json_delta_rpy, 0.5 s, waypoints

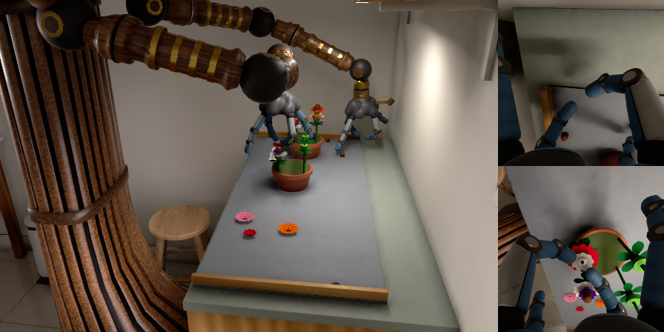R 519 183 986, 0 0 -100, 61 -80 0, 28, tips 0 -24 163, 122 0 174, 0 23 163, -121 0 174. L 826 518 886, 11 11 -99, 72 -70 0, 26, tips 0 23 163, 144 0 159, 0 -23 163, -145 0 159. Base. Camera 631 -1174 1511, -15 90 -41, 99 14 -3

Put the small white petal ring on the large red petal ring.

{"right": {"position": {"x": 0.1, "y": -0.3, "z": -0.1}, "grip": 0.06, "thumb": {"thumb_x": 0.0, "thumb_y": 2.8, "thumb_z": -1.9}, "index": {"index_x": -0.1, "index_y": 0.0, "index_z": 0.1}, "middle": {"middle_x": -0.2, "middle_y": -4.4, "middle_z": -2.7}, "ring": {"ring_x": 0.4, "ring_y": 0.0, "ring_z": 0.2}}, "left": {"position": {"x": 0.6, "y": -0.7, "z": 8.8}, "rotation": {"roll": -0.1, "pitch": 0.1, "yaw": 0.0}, "thumb": {"thumb_x": 0.0, "thumb_y": -0.1, "thumb_z": 0.1}, "index": {"index_x": 2.6, "index_y": 0.0, "index_z": -2.0}, "middle": {"middle_x": 0.0, "middle_y": -0.5, "middle_z": 0.3}, "ring": {"ring_x": -1.9, "ring_y": 0.0, "ring_z": -1.4}}, "base": {"forward": 0.0, "left": -0.1, "turn_left": 0.0}}
